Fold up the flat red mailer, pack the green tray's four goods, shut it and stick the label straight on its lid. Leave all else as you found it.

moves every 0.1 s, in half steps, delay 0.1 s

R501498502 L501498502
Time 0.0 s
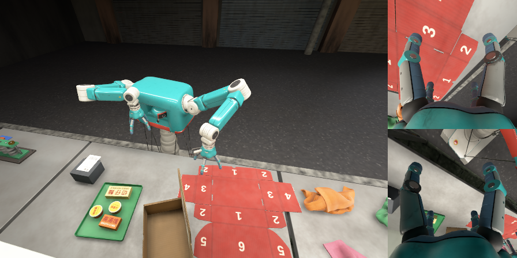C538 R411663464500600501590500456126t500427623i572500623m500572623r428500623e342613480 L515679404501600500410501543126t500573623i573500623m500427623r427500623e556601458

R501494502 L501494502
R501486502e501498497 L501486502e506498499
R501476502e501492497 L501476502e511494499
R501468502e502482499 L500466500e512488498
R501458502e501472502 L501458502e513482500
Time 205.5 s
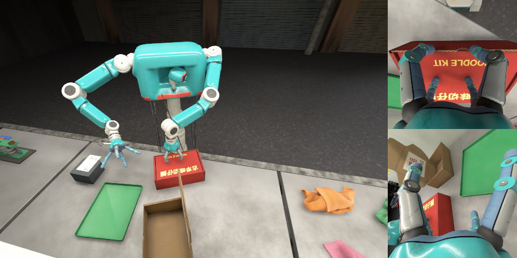C538 R401672400541540418489591539126t500429623i596500609m500571624r406500611e328610474 L467686423499600504555497584083t500548623i549500623m500451624r453500623e519617470

Rt500509499m500490499 L509446486489536508500t500488500i488500500m500512500r512500500
Rt500506499m500490499 L514454479485548510500t500488500i488500500m500512500r512500500
Rt500505500m500489500 L515458474483554511500t500495500i488500500m500512500r505500500
Rt500505500m500488500 L515460474481556512500t500495500i494500500m500506500r505500500e545480490
Rt500506500m500488500 L515460474481556512500t500499500m500501500r502500500e543478491
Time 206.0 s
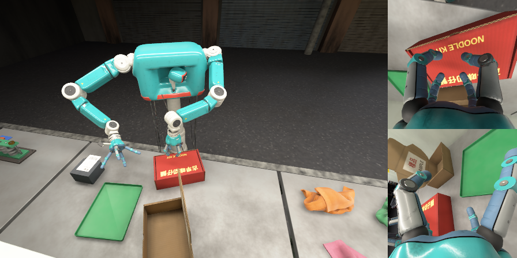C538 R402672399541540418489591539095t500445623i596500609m500554623r406500610e328610473 L469674419492600495579509560048t500530623i531500624m500469623r470500623e529613467

Rt500507500m500488500 L515462474481554512500t500494499i493500498m500506498r509500498
Rt500508500m500488500 L515462474481554512500t500499500i497500499m500503499r503500499
Rt500508500m500488500 L515460474481556512500t500494498i489500497m500511497r509500497
Rt500507500m500488500 L515460474481556512500t500501501i501500501m500499501r498500501
Rt500511500m500488500 L515460474481556512500t500501501m500498501
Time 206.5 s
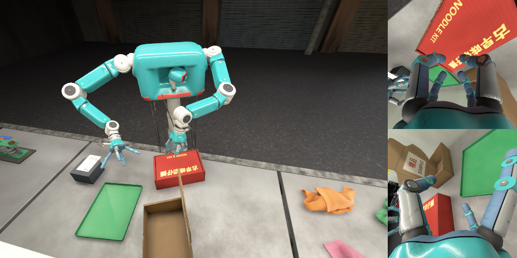C538 R402672399541540418489591539068t500455623i596500609m500536623r405500610e328610473 L473663411476596486596526510037t500526622i524500622m500475622r476500622e540608466

Rt500512500m500487500 L515462474481556512500
Rt500512500m500494500 L513464473483554511500t500501500
Rt500512500m500494500 L512466476485548510500
Rt500512500 L510472481487540509500i501500500
Rt500502499m500493498r499500499 L509478486490530507500
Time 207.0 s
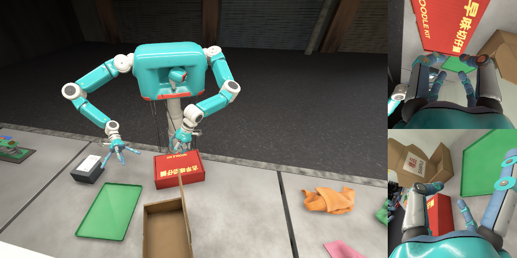C538 R402672399541540418489591539038t500472623i596500609m500523624r405500610e328610473 L477654403459590488585533459039t500527623i526500623m500474623r474500623e545605466

Rt500501500m500498500 L505484493493520504500
Rt500503499m500496498
Rt500509498i498500502m500490496r500500499
Rt500503500i501500500m500501500r498500498 L501498502500500500500
Rt500502499i499500501m500496499r498500498
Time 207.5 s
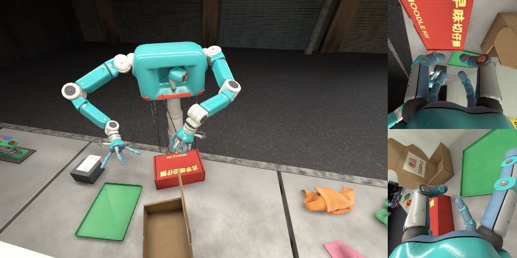C538 R401672399541540418489591539022t500480622i596500609m500516622r406500611e328610473 L478650401454588490576533444040t500527623i527500623m500474623r474500623e545604465

Rt500498501i501500499m500506502
Rt500499501r497500497 B500500498
Ri503500497 B500500489
B501500474
R497498504 L496496502 B502499459
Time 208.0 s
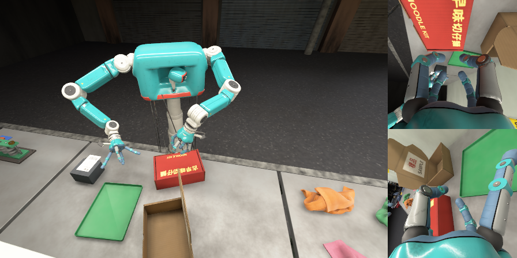C538 R401672400541540418490591539025t500480623i594500610m500518622r407500612e328610475 L477651401454588490576533443040t500527623i527500623m500474623r474500623e544604464

Ri502500498 B502498448
R497498499 L497498499 B502497439
B502495432
R498498501 L498498501 B503493430
B503490433
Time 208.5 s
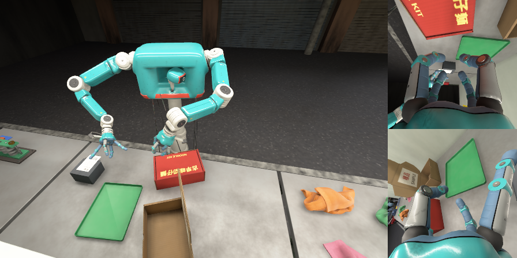C538 R377672414523540411498591540026t500480623i594500611m500519623r408500612e321610502 L452650399453588500562533429040t500527623i527500623m500474623r474500623e530604447

B502488439
B502486447
B501484456
R500498500 B500482468
B499480478
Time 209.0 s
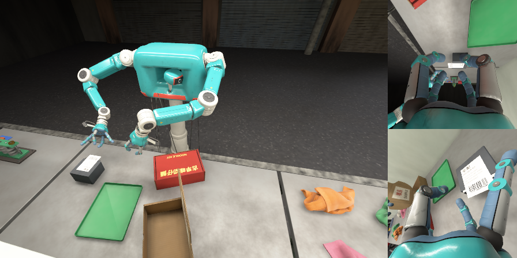C538 R354672434502540408507591540026t500480623i594500611m500519623r408500612e320610532 L423650402454588511544533417040t500527623i527500623m500474623r474500623e511604431

L502496504
R502496504
L502496504
R502498499
hold
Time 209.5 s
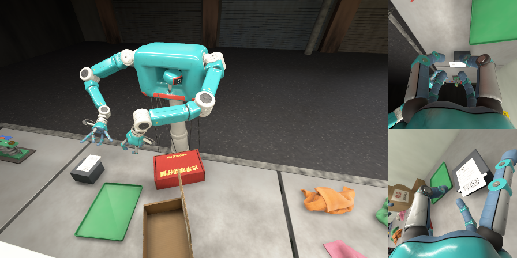C538 R351672437499540408508591540026t500480623i594500611m500519623r408500612e320610536 L420650403455588512542533415040t500527623i527500623m500474623r474500623e509604430

hold
L502496504
hold
hold
hold
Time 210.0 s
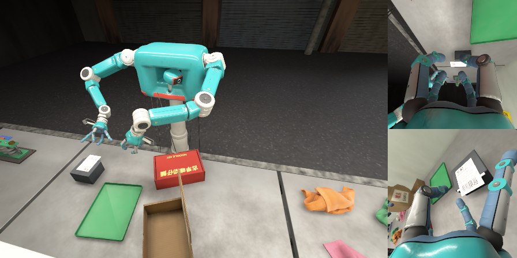C538 R351672438498540408509591540026t500480623i594500611m500519623r408500612e321610537 L419650404455588512541533415040t500527623i527500623m500474623r474500623e508604429

R496530500492500502500t500505500m500496500 B500500500
R491562500482502505500
R486578503478502505500
R488574495480502504500t500503498i502500498m500495498e549580503 L503496501
R491554478487500505500t500501500m500499500 L504498498
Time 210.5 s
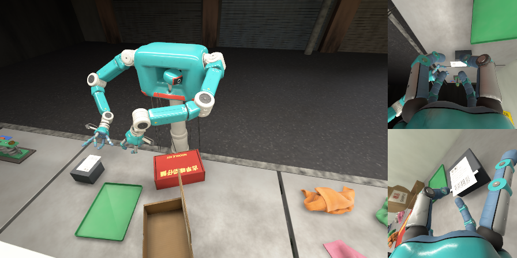C538 R349683438497530405507595529018t500485623i594500611m500516623r408500612e327624541 L419650404455588512541533415040t500527623i527500623m500474623r474500623e508604429

R492526464490500503500t500504498m500494497r497500497
R492510459494500501500t500508496i499500500m500488494r499500499
R494504463496500502500t500512494i497500502m500483491r502500502
R497500477498500501500t500496502i504500496m500506503r496500496
Rt500492504i506500495m500510506r494500495
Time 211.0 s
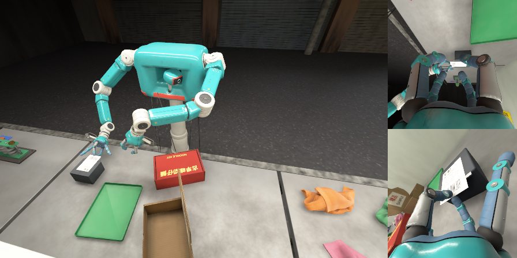C538 R346692429496521402504598521000t500493619i590500614m500505617r409500613e334633533 L419650404455588512541533415040t500527623i527500623m500474623r474500623e508604429

Rt500491505i508500493m500513508r495500496
Rt500496502m500513508
Rt500504500i503500497m500513507r499500499
Rt500508499m500505501
R499496503m500500499
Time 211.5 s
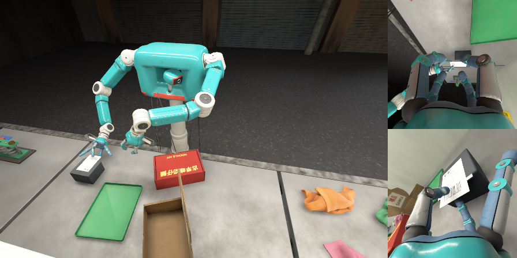C538 R346692428496521402505598521018t500485624i594500611m500517624r404500609e335633532 L420651403455588512541533415040t500527623i527500623m500474623r474500623e508604429

Rt500505500 L500496504
R498496505t500505500
R499498503t500505500
Rt500501499m500497499r501500500
Rt500502497i501500499m500494497r503500503
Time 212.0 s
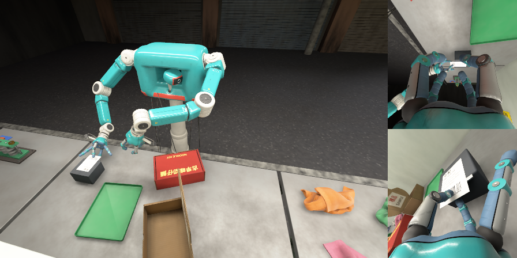C538 R346692428497521402504598521010t500494624i593500611m500517623r403500608e335633532 L420651404455588512541533415040t500527623i527500623m500474623r474500623e508604429

Ri499500500r505500504
Rt500504498i499500501m500495498
Ri499500501r505500504
Rm500498500r505500504
Rt500503499
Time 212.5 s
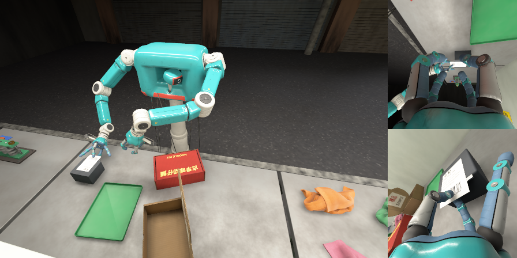C538 R346692428497521402504598521003t500494622i591500613m500510621r409500613e335633532 L420651404455588512541533415040t500527623i527500623m500474623r474500623e508604429

Rr503500502
hold
hold
Rr501500500
hold
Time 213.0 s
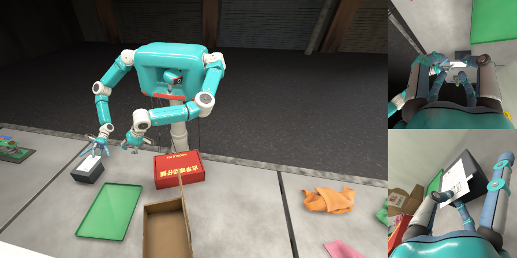C538 R346691428497521402504598521002t500495623i591500613m500510621r413500616e335633532 L420651404455588512541533415040t500527623i527500623m500474623r474500623e508604429

hold
hold
hold
hold
hold
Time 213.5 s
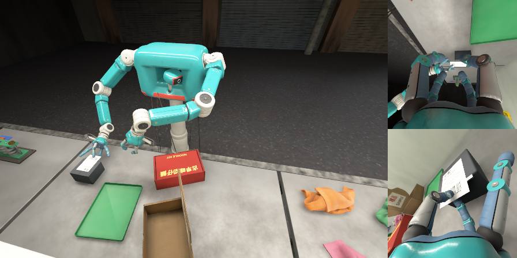C538 R346692428497521402504598521002t500495623i591500613m500510621r414500616e335633532 L420651404455588512541533415040t500527623i527500623m500474623r474500623e508604429

hold
hold
hold
hold
hold
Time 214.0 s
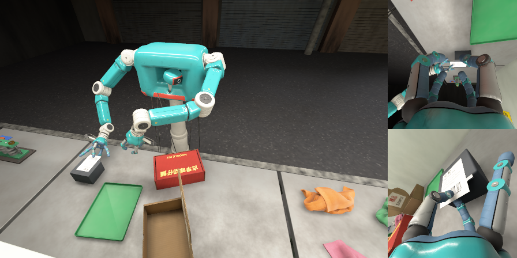C538 R346692428497521402504598521002t500495623i591500613m500510621r414500616e335633532 L420651404455588512541533415040t500527623i527500623m500474623r474500623e508604429

hold
hold
hold
hold
hold
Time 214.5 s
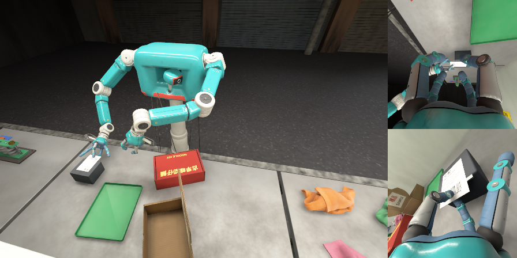C538 R346692428497521402504598521002t500495623i591500613m500510621r414500616e335633532 L420651404455588512541533415040t500527623i527500623m500474623r474500623e508604429

hold
hold
hold
hold
hold
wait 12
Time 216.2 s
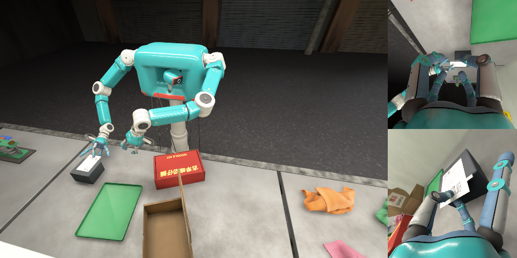C538 R346692428497521402504598521002t500495623i591500613m500510621r414500616e335633532 L420651404455588512541533415040t500527623i527500623m500474623r474500623e508604429

hold
hold
hold
hold
hold
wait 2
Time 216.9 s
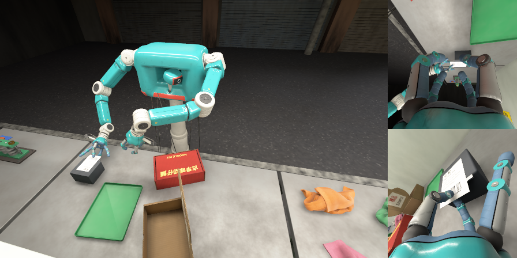C538 R346692428497521402504598521002t500495623i591500613m500510621r414500616e335633532 L420651404455588512541533415040t500527623i527500623m500474623r474500623e508604429

hold
hold
hold
hold
hold
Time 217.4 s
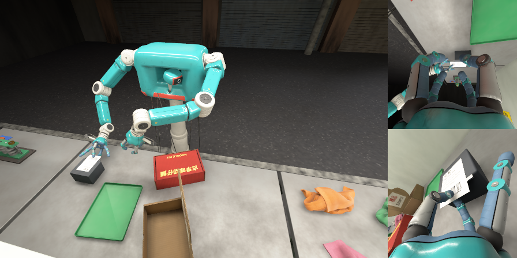C538 R346692428497521402504598521002t500495623i591500613m500510621r414500616e335633532 L420651404455588512541533415040t500527623i527500623m500474623r474500623e508604429

hold
hold
hold
hold
hold
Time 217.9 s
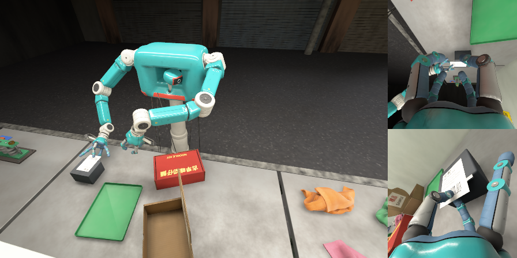C538 R346692428497521402504598521002t500495623i591500613m500510621r414500616e335633532 L420651404455588512541533415040t500527623i527500623m500474623r474500623e508604429

hold
hold
hold
hold
hold
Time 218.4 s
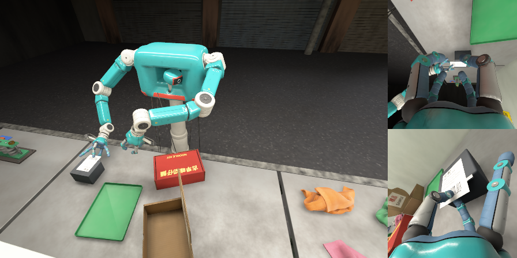C538 R346692428497521402504598521002t500495623i591500613m500510621r414500616e335633532 L420651404455588512541533415040t500527623i527500623m500474623r474500623e508604429

hold
hold
hold
hold
hold
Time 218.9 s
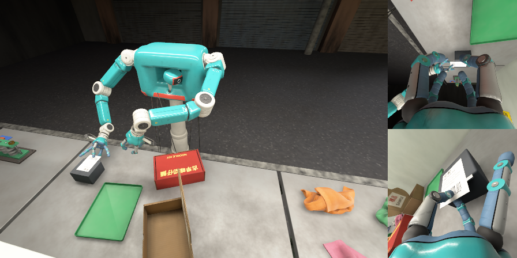C538 R346692428497521402504598521002t500495623i591500613m500510621r414500616e335633532 L420651404455588512541533415040t500527623i527500623m500474623r474500623e508604429

hold
hold
hold
hold
hold
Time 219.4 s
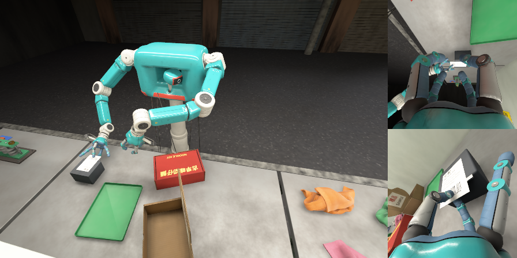C538 R346692428497521402504598521002t500495623i591500613m500510621r414500616e335633532 L420651404455588512541533415040t500527623i527500623m500474623r474500623e508604429

R504482512496500502500
R505462522494500501500
R505434527497500499500
R508412528502500499500
R524398524506500499500e458436527
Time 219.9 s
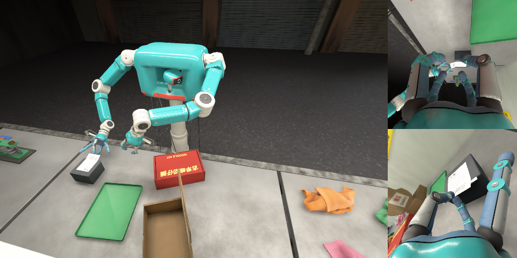C538 R347684431496519402504598519000t500497622i591500613m500510621r414500616e331629538 L420651404455588512541533415040t500527623i527500623m500474623r474500623e508604429

R545400517508500498500t500500501i505500495m500501502r490500493e462434504
R577434504508500498500m500500502
R604470492506502499500t500500501m500499502
R618490483504502500500m500496501
R619498480504502498500m500495500
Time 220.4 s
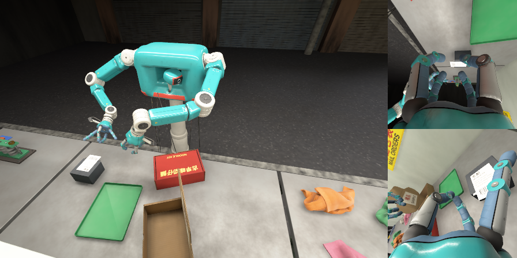C538 R363665434495526403506597525000t500497623i592500612m500510623r405500610e326620536 L420651404455588512541533415040t500527623i527500623m500474623r474500623e508604429

R619500480504504498500m500494499r499500499
R619500480504504500500t500501499m500497498
R619500480t500504498i502500498m500494497r502500502
R617502481504502498500t500505498i501500500m500494497r505500504
R611502482504504498500i499500500e584544440
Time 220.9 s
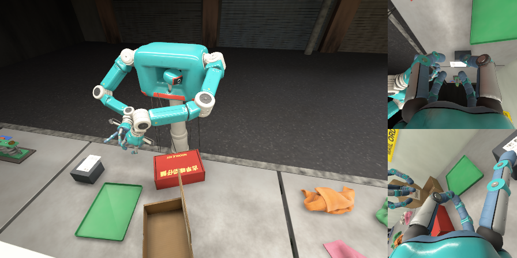C538 R395666428493529405507595529000t500496623i592500612m500507623r404500609e342636520 L420651404455588512541533415040t500527623i527500623m500474623r474500623e508604429

R602500482r504500503
R581498486503502501500i498500502r504500503
R557498492i496500503r504500503
R528498497r504500503
Rt500503498i499500500
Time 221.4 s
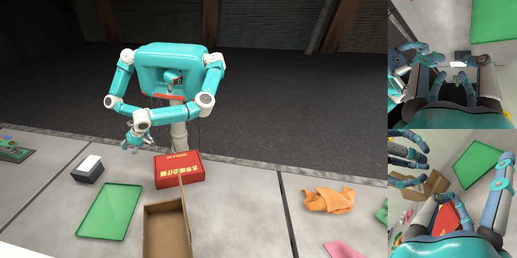C538 R419667423490532406508595532000t500497623i591500613m500507624r411500614e361645508 L420651404455588512541533415040t500527623i527500623m500474623r474500623e508604429

Rm500495497
hold
R497498504t500503498i504500497
R476500510t500499499m500499498r498500498
R449502518t500492500i508500494m500505499r494500495
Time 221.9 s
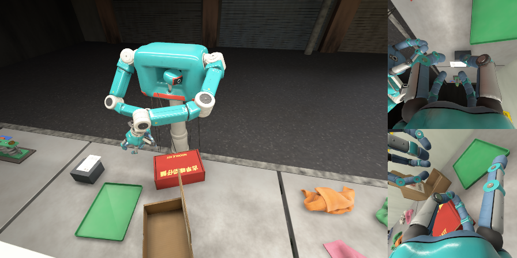C538 R420667423491532406508595532000t500497623i586500617m500507623r413500616e362645507 L420651404455588512541533415040t500527623i527500623m500474623r474500623e508604429

R418506525499498498500t500487500i507500495m500509500r491500493
R399508531499496498500m500509501
R392508535i504500497
R388510537498498501500i504500496r498500498
R387510535498496501500t500500501m500501500
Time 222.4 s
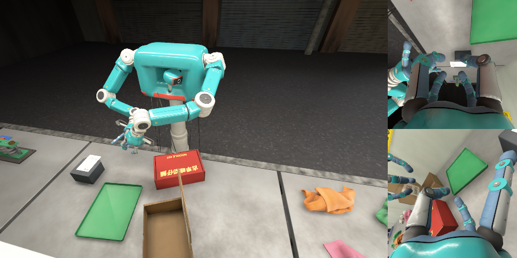C538 R398669430493532406508595531018t500484623i593500612m500515623r405500609e343638520 L420651404455588512541533415040t500527623i527500623m500474623r474500623e508604429

R387510535i503500497
R390510536500496500500t500501500i502500498m500499500
R390510536i502500498e454440558
R391514533498498501500e467450554
R399522524496498502500i502500498e481468546
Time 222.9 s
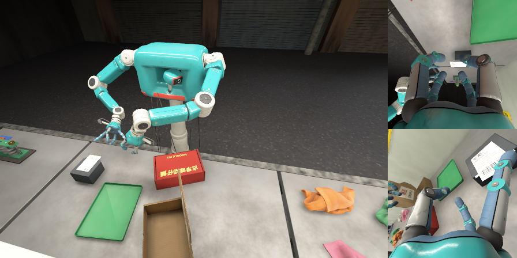C538 R367672440496531405507595531018t500485623i592500612m500516623r404500608e327623538 L420651404455588512541533415040t500527623i527500623m500474623r474500623e508604429

R422544507494498501500i504500496
R450560490492500502500
R474564477492500502500
R487554466492500502500
R493534461494500501500
